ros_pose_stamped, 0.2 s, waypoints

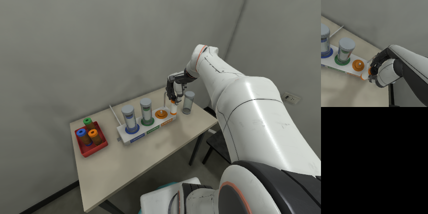R 505 -88 196, -1 -1 -100, 99 13 -1, 30, tips 21 41 177, 34 92 178, 9 93 178, -14 59 82, -31 58 74. Camera 21 133 609, 72 -21 -67, -28 -96 0
pose: {position: {x: 0.5050, y: -0.0876, z: 0.1960}, orientation: {x: 0.659, y: 0.752, z: -0.005, w: 0.000}}
gripper: {position: 0.0304}
thumb: {thumb_x: 0.0211, thumb_y: 0.0406, thumb_z: 0.1765}
index: {index_x: 0.0335, index_y: 0.0919, index_z: 0.1777}
middle: {middle_x: 0.0088, middle_y: 0.0927, middle_z: 0.1781}
ring: {ring_x: -0.0140, ring_y: 0.0587, ring_z: 0.0818}
little: {little_x: -0.0306, little_y: 0.0583, little_z: 0.0740}

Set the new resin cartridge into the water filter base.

pose: {position: {x: 0.5377, y: -0.0551, z: 0.2047}, orientation: {x: 0.639, y: 0.769, z: -0.001, w: -0.002}}
gripper: {position: 0.0155}
thumb: {thumb_x: 0.0253, thumb_y: 0.0792, thumb_z: 0.1625}
index: {index_x: 0.0307, index_y: 0.0732, index_z: 0.1717}
middle: {middle_x: 0.0079, middle_y: 0.0719, middle_z: 0.1692}
ring: {ring_x: -0.0140, ring_y: 0.0593, ring_z: 0.0804}
little: {little_x: -0.0305, little_y: 0.0590, little_z: 0.0723}
